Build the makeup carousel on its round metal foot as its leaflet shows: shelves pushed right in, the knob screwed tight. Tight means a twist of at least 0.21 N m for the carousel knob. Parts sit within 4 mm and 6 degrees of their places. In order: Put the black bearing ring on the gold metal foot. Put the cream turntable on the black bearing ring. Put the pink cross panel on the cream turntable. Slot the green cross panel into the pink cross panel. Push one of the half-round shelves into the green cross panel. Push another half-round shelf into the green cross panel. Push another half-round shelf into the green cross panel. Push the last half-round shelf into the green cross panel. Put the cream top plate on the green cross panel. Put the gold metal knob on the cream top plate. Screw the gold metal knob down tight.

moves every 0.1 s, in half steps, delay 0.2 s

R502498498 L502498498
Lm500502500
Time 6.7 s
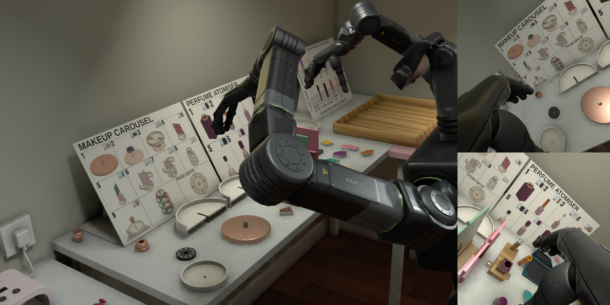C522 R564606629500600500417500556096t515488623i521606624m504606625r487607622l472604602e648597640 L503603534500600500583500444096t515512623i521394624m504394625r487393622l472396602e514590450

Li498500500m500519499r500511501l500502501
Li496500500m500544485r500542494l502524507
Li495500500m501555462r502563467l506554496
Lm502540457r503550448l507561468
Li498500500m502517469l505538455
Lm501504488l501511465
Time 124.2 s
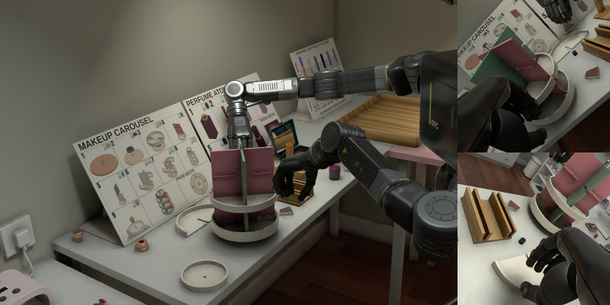C522 R505669643502599488510487401022t515529624i521565625m504565625r488566621l473568609e573617666 L532648543486598510568517429018t515470624i521437625m504437625r488437621l472434610e584619448

hold
R501520494
R501540490500500502500
R502550488e494516487
R501538492
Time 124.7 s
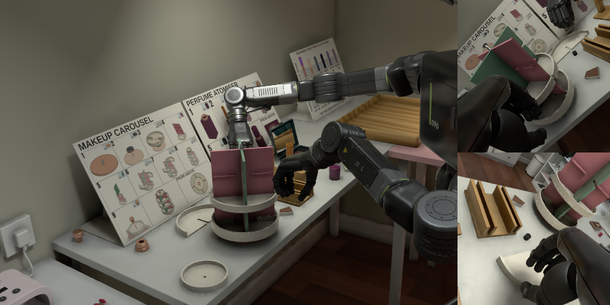C522 R505673642502599488510488401022t515529624i521565625m504565625r488566621l473568609e572619665 L532648543486598510568517429018t515470624i521437625m504437625r488437621l472434610e584619448

R501530494
R503524494
R503514496
hold
hold
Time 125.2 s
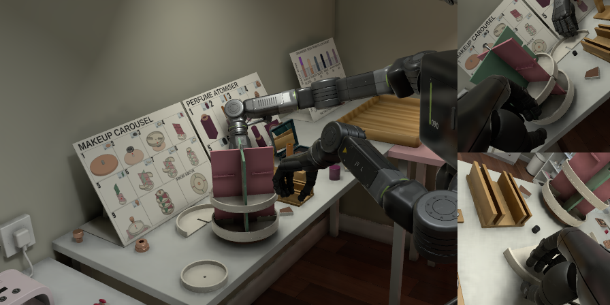C522 R504682641501599488510488401022t515529624i521565625m504565625r488566621l473568609e571621662 L532648543486598510568517429018t515470624i521437625m504437625r488437621l472434610e584619448

R502498498
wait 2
Rt500503500i500498500m500498500r500498500l500497500
Rt500505500i500495500m500496500r500495500l500495500
Rl500495500
Rt500504500i500495500m500496500r500495500l500494500
Rt500504500i500495500m500496500r500495500l500494500
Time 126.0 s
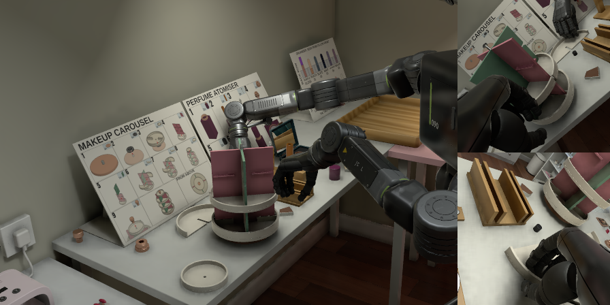C522 R504683641501599488510488401014t515533624i521562625m504562625r488562621l473563609e571622662 L532648543486598510568517429018t515470624i521437625m504437625r488437621l472434610e584619448

Ri500495500m500496500r500495500l500494500
Rt500504500i500494499m500496500r500495500l500494500
Rt500499500i500494499m500496500r500495500
Ri500494500m500496500r500495500
Ri499500500m500496500r500500499
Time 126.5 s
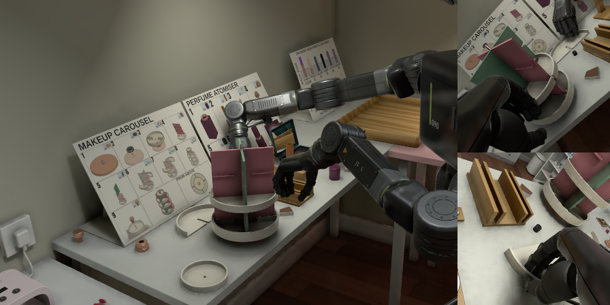C522 R504683641501599488510488401005t515536625i521555625m504556625r488555622l472554610e571622662 L532648543486598510568517429018t515470624i521437625m504437625r488437621l472434610e584619448

Rt500502500i499500500m500501501r500499500l500498500
Rt501510497i500498498m500500499r500499500l500497500
Rt501516495i500493497m500499498r500499499
Rt502519493i499490496m500497498r500497499
R502496498
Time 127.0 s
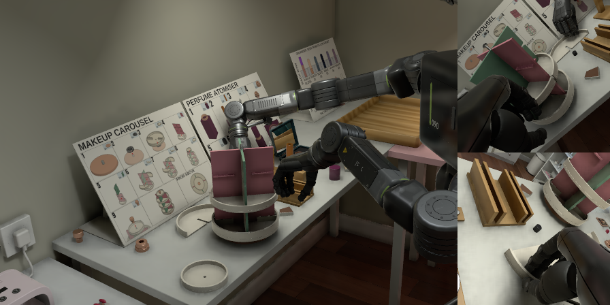C522 R504683641501599488510488401002t515536624i521553625m504553624r487553622l472551610e571621662 L532648543486598510568517429018t515470624i521437625m504437625r488437621l472434610e584619448

R502488498r501497499
R502476498i500490496m500497499r501496498
R500456498i500489496
R502440498
R502416498500506500500
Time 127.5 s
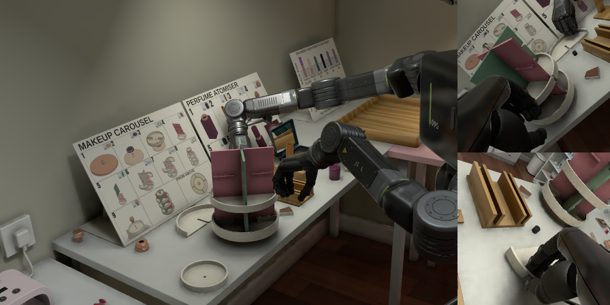C522 R504679641501599488510488401000t516538624i521554625m504552624r488553622l472551610e572620664 L532648543486598510568517429018t515470624i521437625m504437625r488437621l472434610e584619448

R504400497498514500500
R505388493498524502500e532460547
R508388485496528501500t500516494i499488495r500497499e540458548
R514404470496534501500
R518422454496538501500
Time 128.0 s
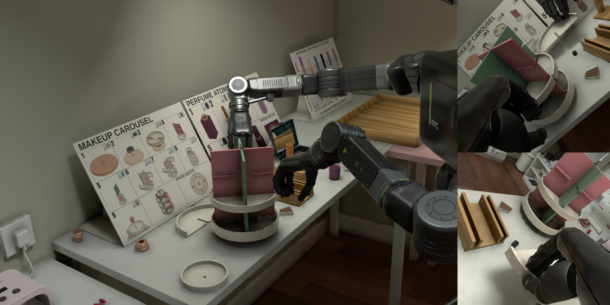C522 R505657640499599488497488401000t516538624i521554626m504552624r487553622l472551610e578612673 L532648543486598510568517429018t515470624i521437625m504437625r488437621l472434610e584619448

R524444443496540503500
R527456435496540503500
R529468431494540503500
R527474429494540503500
R528478427496540503500
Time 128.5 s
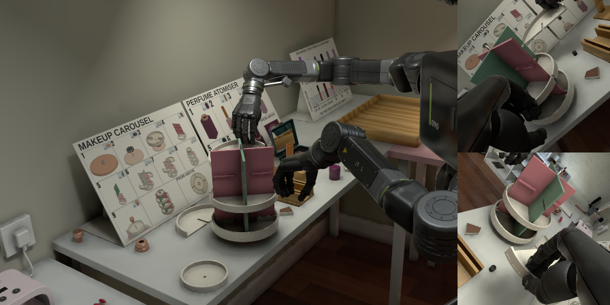C522 R510644626493599486466484407000t516538624i521554626m504552624r487553622l472551610e590607682 L532648543486598510568517429018t515470624i521437625m504437625r488437621l472434610e584619448

R530478425496538501500
R528478423496534503500t499516494m500497498r501496498
R524482426496528503500
R515488447496518501500
hold
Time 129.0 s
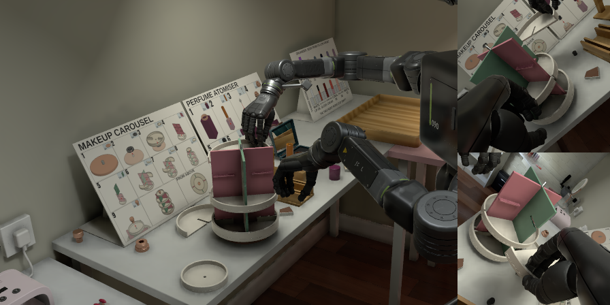C522 R515639609486598486441481421000t516538624i521554626m504552624r487553622l472551610e594605684 L532648543486598510568517429018t515470624i521437625m504437625r488437621l472434610e584619448

hold
R502496498
hold
hold
R502496486495502505500
R503498478493502509500
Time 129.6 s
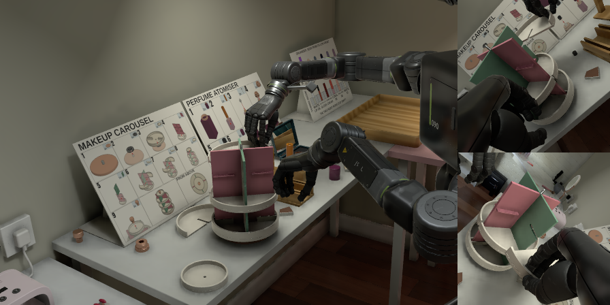C522 R516639606486598485439480424000t516538624i521554626m504552624r487553622l472551610e594605684 L532648543486598510568517429018t515470624i521437625m504437625r488437621l472434610e583619448

R503498478t499515495
R504498484497500504500
R504496488
R503498490
R501498492
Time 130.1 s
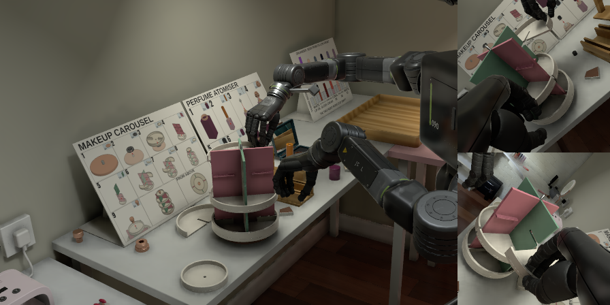C522 R516639603482597482439475425001t516537624i521554626m504552624r487552622l472551610e594606684 L532648543486598510568517429018t515470624i521437625m504437625r488437621l472434610e584619448

R501496490
R504496488
R504496486
R505496478
R504496468e481500489
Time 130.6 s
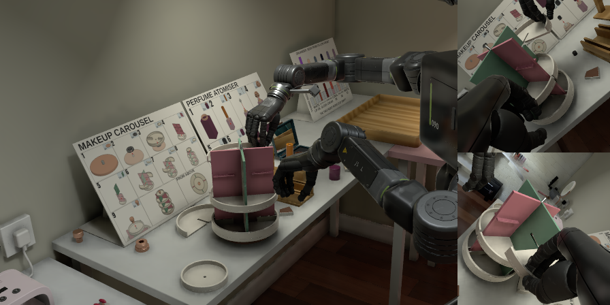C522 R516639601482597482439475425001t516537624i521554626m504552624r487552622l472551610e592607683 L532648543486598510568517429018t515470624i521437625m504437625r488437621l472434610e584619448

R505496462
R503496462
R504496468
R503496474
R504498482t498515494i499487494r501497499
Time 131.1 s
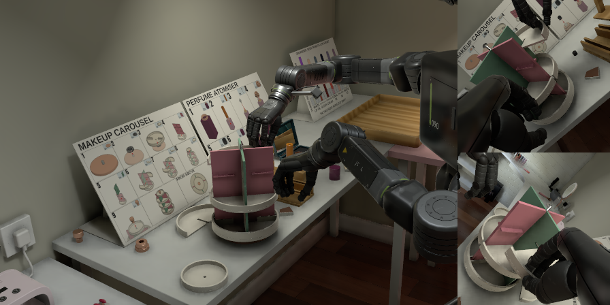C522 R516639593482597482439475425001t516537624i521554626m504552624r487552622l472551610e588608680 L532648543486598510568517429018t515470624i521437625m504437625r488437621l472434610e584619448

R504500484
R504500484
R504498482
R503496480498500500500
R503494478
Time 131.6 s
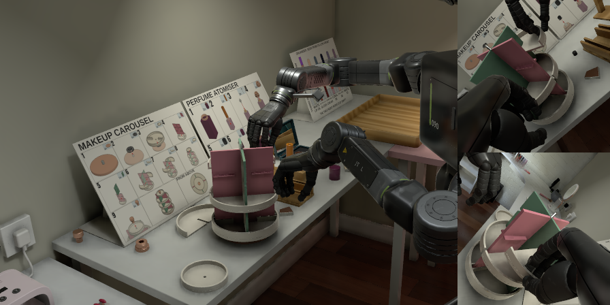C522 R517639589482597482439475425001t515537624i521553625m504552624r488553622l472551610e585609678 L532648543486598510568517429018t515470624i521437625m504437625r488437621l472434610e584619448

R503494476
R505496478498500502500
R505496480
R504498484
R502496486500498500500
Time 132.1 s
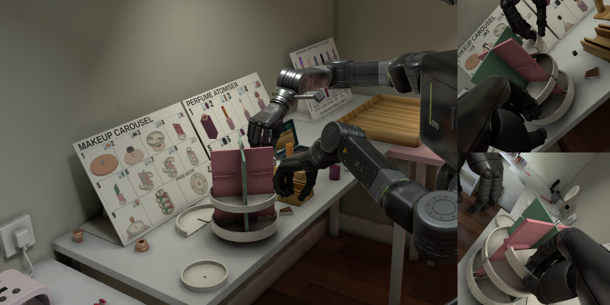C522 R517639585482596480439474426001t515537624i521553625m504552624r488553622l472551610e583610676 L532648543486598510568517429018t515470624i521437625m504437625r488437621l472434610e584619448

R501500490500498502500
R503500494
R504504497499500504500
R504504499499500504500
R504504499499500504500
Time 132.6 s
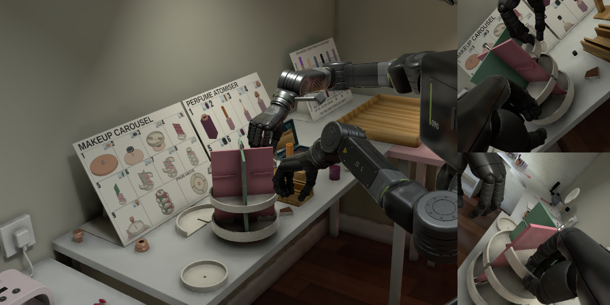C522 R517639582482596480439473425001t515537624i521553625m504552624r488553622l472551610e582611676 L532648543486598510568517429018t515470624i521437625m504437625r488437621l472434610e584619448

R502502498
R501498496502500498500
R501496496504500497500
R501492494503498494500
R501494492
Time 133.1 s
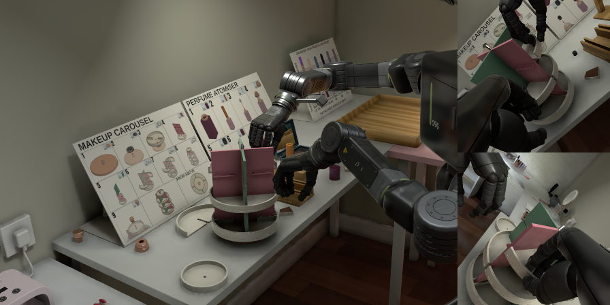C522 R517639582480596480440472425001t515537624i521553625m504552624r488552622l472551610e581611675 L532648543486598510568517429018t515470624i521437625m504437625r488437621l472434610e584619448

R501494492
hold
R503496496
hold
hold
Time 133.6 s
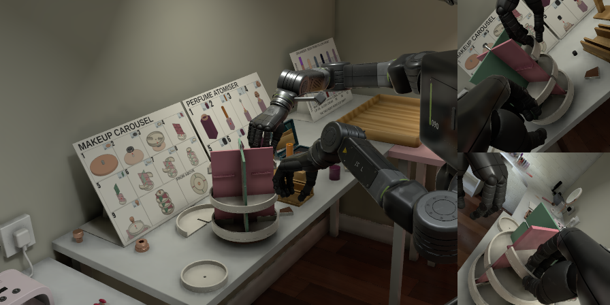C522 R517639581482597481440474424001t515537624i521553625m504552624r488552622l472551610e580611674 L532648543486598510568517429018t515470624i521437625m504437625r488437621l472434610e584619448

hold
R502498498502500500500t499508498i499494498m500498500r500499499
Rt500501500i500499500m500500501r500500501
Rt500499500i500501500m500501500r500501500l500501500
Rt500499499i500501499m500502499r500502500l500502500
Rt500498499i500502499m500503499r500503499l500503500
Rt500498500i500503500m500504500r500503500l500504500
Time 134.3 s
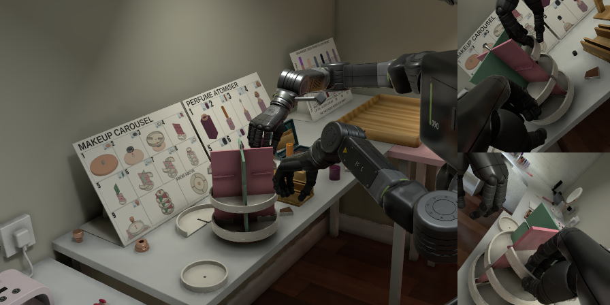C522 R517639581482597482440475424004t516535624i521555625m504553624r488553622l472551609e580611674 L532648543486598510568517429018t515470624i521437625m504437625r488437621l472434610e584619448

Rt500494500i500508500m500507501r500509500l500509500
Rm500507501r500509500l500512500
Rt500497500l500509500
Rt500501501m500503501l500505500
R504492501
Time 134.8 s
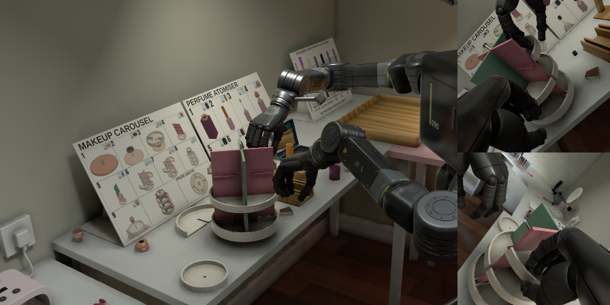C522 R517639581482597482440475424018t515529624i521563625m504562625r488563621l472564610e580611674 L532648542486598510568517429018t515470624i521437625m504437625r488437621l472434610e584619448

R506482503
R507472505
R511468509
R521468523
R539474543
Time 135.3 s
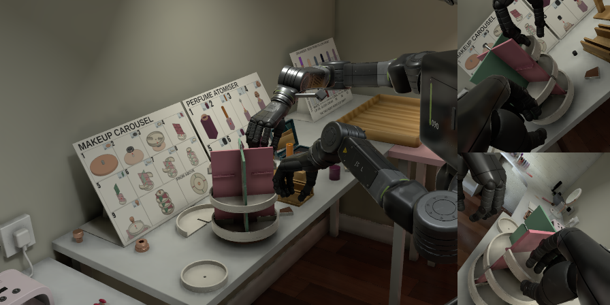C522 R518635582482597482440475424018t516531625i521563625m504563625r488564621l472565610e580609675 L532648542486598510568517429018t515470624i521437625m504437625r488437621l472434610e584619448

R551482559
R556486566
R546488552
R526492530
hold
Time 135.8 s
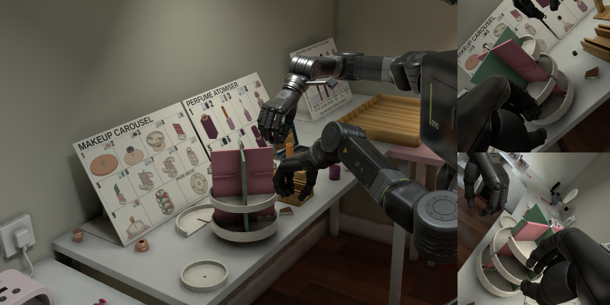C522 R528630595482597482440475424018t516531625i521564625m504563625r488564621l472565610e595603685 L532648543486598510568517429018t515470624i521437625m504437625r488437621l472434610e584619448

hold
hold
hold
hold
L494500457500508500500
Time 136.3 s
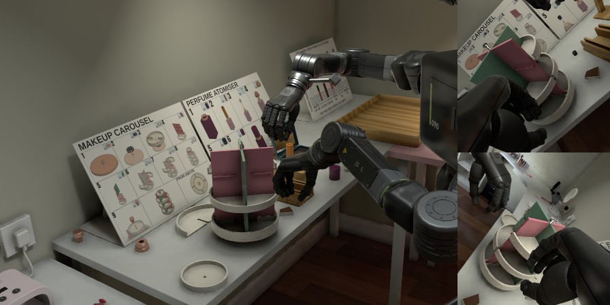C522 R529630596483597482440475424018t516531625i521564625m504563625r488564621l472565610e596603685 L532648543486598510568517429018t515470624i521437625m504437625r488437621l472434610e584619448

L483502413498516498500
L473502380498520498500
L475500382500522498500
L477502384500522498500
L477502386500522498500
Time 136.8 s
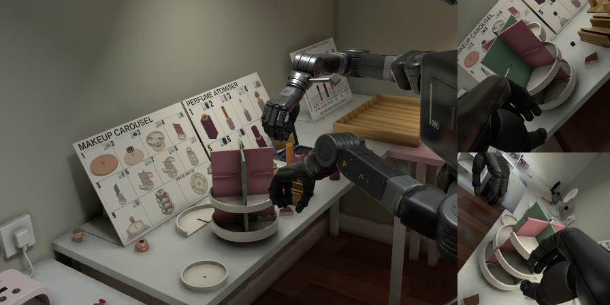C522 R529630596482597482440475424018t516531625i521564625m504563625r488564621l472565610e596603685 L528648524488599511560516421018t515470624i521437625m504437625r488437621l472434610e593615437

L477502386498522498500
L475502384498522498500
L475504384498522498500
L475504384498522498500
L476502388498522498500
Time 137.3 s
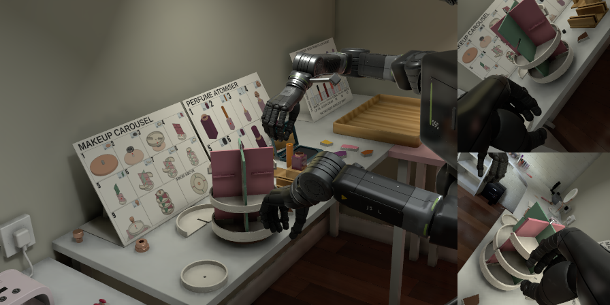C522 R529630596482597482440475424018t516531625i521564625m504563625r488564621l472565610e596603685 L522649497492599512545514412018t515470624i521437625m504437625r488437621l472434610e601614431

L477502386496522497500e485490506
L476502388496522499500e476486511
L478502394496522499500
L485502429
hold
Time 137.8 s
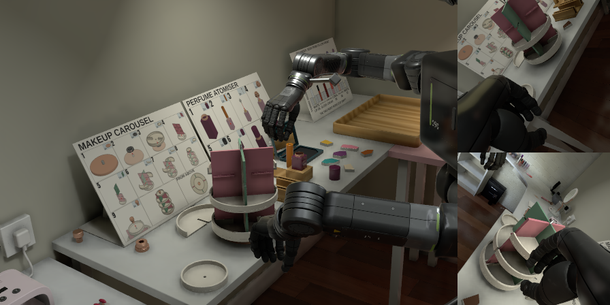C522 R529630596482597482440475424018t516531625i521564625m504563625r488564621l472565610e596603685 L516650470496599512529513405018t515470624i521437625m504437625r488437621l472434610e598612433

L501498496498502500500
hold
L502496500500500500500
hold
B500501499
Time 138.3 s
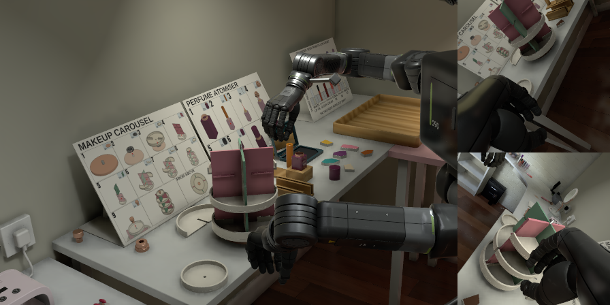C522 R529630596482597482440475424018t516531625i521564625m504563625r488564621l472565610e596603685 L515651466497599512526512404018t515470624i521437625m504437625r488437621l472434610e596612434

B500504494
B501509487
B501515480
L503500496 B501521474
B502526467
B503530460
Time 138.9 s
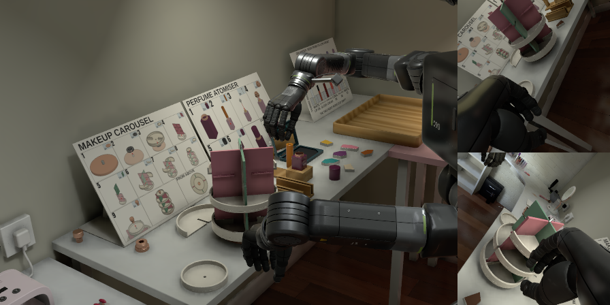C522 R531630596482597482437475427018t516531625i521564625m504563625r488564621l472565610e603603682 L512650467497599511522512403018t515470624i521437625m504437625r488437621l472434610e590612431

B503534454
B504539448
B505543443
B505547437
B505550433
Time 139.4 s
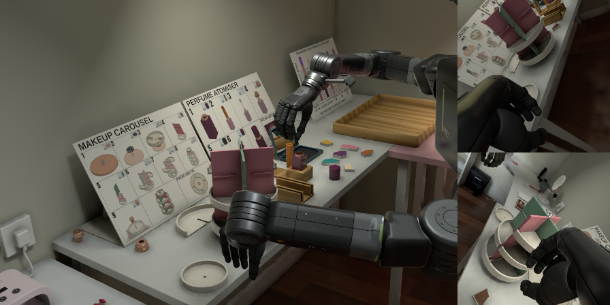C522 R539630596479597486426475438018t516531625i521564625m504563625r488564621l472565610e625603668 L499650472499599512506512401018t515470624i521437625m504437625r488437621l472434610e569612424

B506555427
B507557425
B508559421
B508562417
B508564415
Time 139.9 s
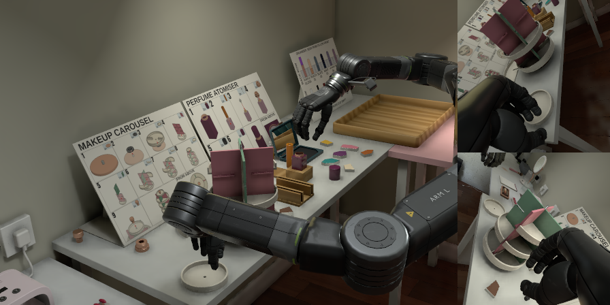C522 R551630593476597491413475459018t516531625i521564625m504563625r488564621l472565610e653603641 L481650483502599512481512403018t515470624i521437625m504437625r488437621l472434610e535612419

B508564414
B509566412
B509567411
B509567411
B509566411
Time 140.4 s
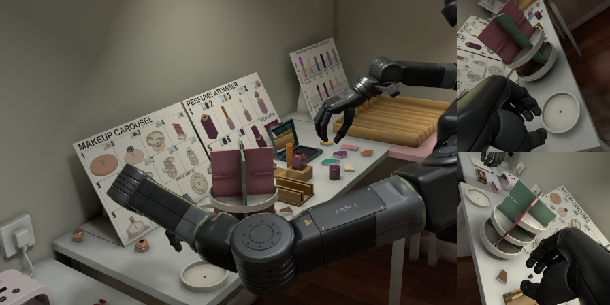C522 R563630586475597499404475488018t516531625i521564625m504563625r488564621l472565610e676603599 L463650503505599511452512413018t515470624i521437625m504437625r488437621l472434610e495612425

B509566411
B508565413
B508563416
B508561418
B508559421
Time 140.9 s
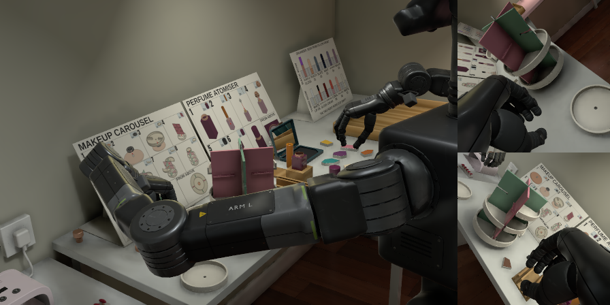C522 R573630575476597507405475518018t516531625i521564625m504563625r488564621l472565610e684603553 L452651527509599508427512432018t515470624i521437625m504437625r488437621l472434610e458612444

B507558423
B506555428
B506551433
B505547438
B504543442
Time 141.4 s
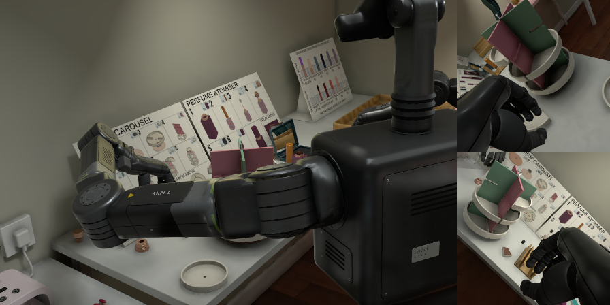C522 R579630564479597514414475543018t516531625i521564625m504563625r488564621l472565610e680603513 L449651551511599506412512455018t515470624i521437625m504437625r488437621l472434610e433612468

B504538448
B504534454
B503530460
B502525467
B501521473
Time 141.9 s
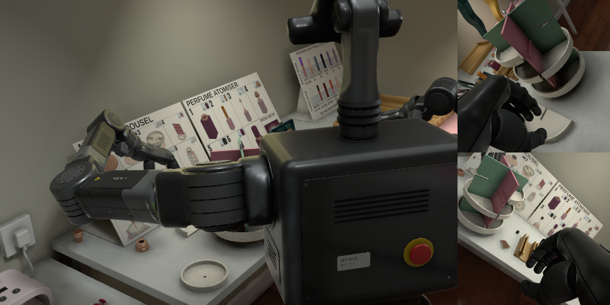C522 R581630555482597517423475559018t516531625i521564625m504563625r488564621l472565610e671603487 L451651567512599504405512473018t515470624i521437625m504437625r488437621l472434610e420612488

B501515480
B501510486
hold
hold
hold
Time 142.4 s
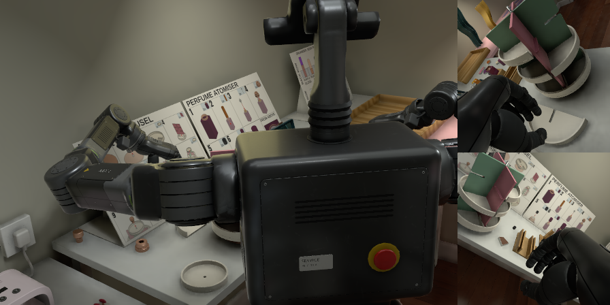C522 R581630552483597519428475565018t516531625i521564625m504563625r488564621l472565610e667603478 L452651574512599503403512480018t515470624i521437625m504437625r488437621l472434610e416612495

hold
hold
hold
L495544495500502500500t500502500i500498500m500498500r500498500l500498500
L491588493
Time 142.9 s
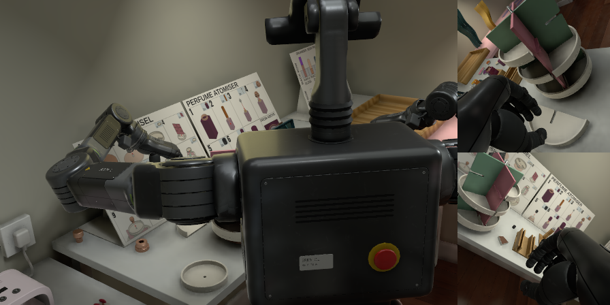C522 R581630552483597519428475565018t516531625i521564625m504563625r488564621l472565610e667603479 L453651574512599503403512480018t515470624i521437625m504437625r488437621l472434610e416612495

L493614493t500501500
L499596496
L502558498500502500500
L502522498
hold
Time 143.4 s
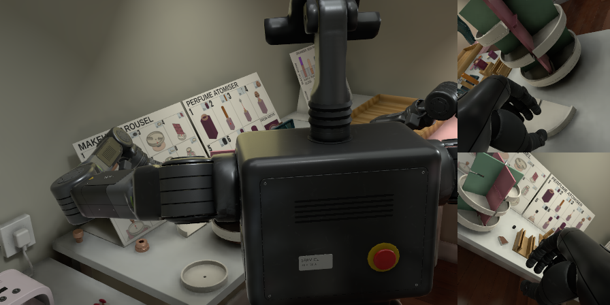C522 R581630552483597519428475565018t516531625i521564625m504563625r488564621l472565610e667603479 L452670573512599502403512481021t515472624i521435625m504435625r488435621l472432610e419621495

hold
hold
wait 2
L500498498
hold
hold
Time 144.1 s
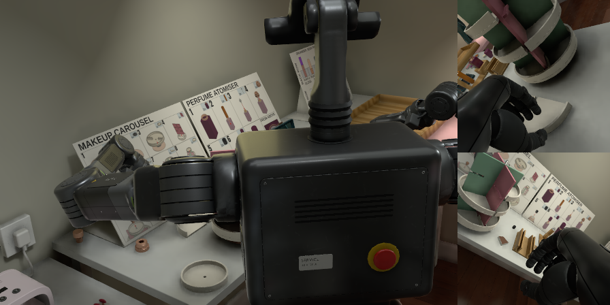C522 R581630552483597519428475565018t516531625i521564625m504563625r488564621l472565610e667603479 L452672573512599502402512482021t515472624i521435625m504435625r488435621l472432610e419621495

L506520497
L512538498500502500500
L512546498
L508536501e509510505
L504530499e506508503
L504524499e506506503
L502516498
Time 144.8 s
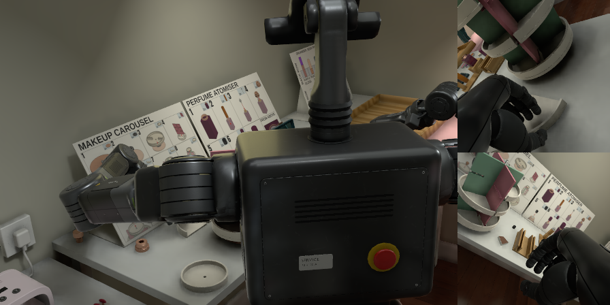C522 R581630552483597519428475565018t516531625i521564625m504563625r488564621l472565610e667603479 L454680573512599502402512483021t515472624i521435625m504435625r488435621l472432610e421624496

hold
hold
hold
Lt500497500i500502500m500502500r500502500l500504500
Lt500495500i500504500m500505500r500505500l500506500
Li500504500l500506500
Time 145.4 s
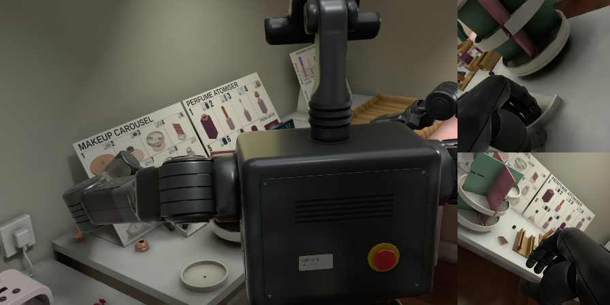C522 R581630552483597519428475565018t516531625i521564625m504563625r488564621l472565610e667603479 L454683573512599502402512483020t515471624i521436625m504436625r488435621l472433610e422625496

Lt500496500i500504500m500505500r500505500l501507500
Lt500496500i500504500m500505500r500505500l501507500
Li500504500m500505500r500505500l500507499
Lt500496500i500505500m500505500r500505500l500505499
Lt500496500i500505500m500505500r500505500
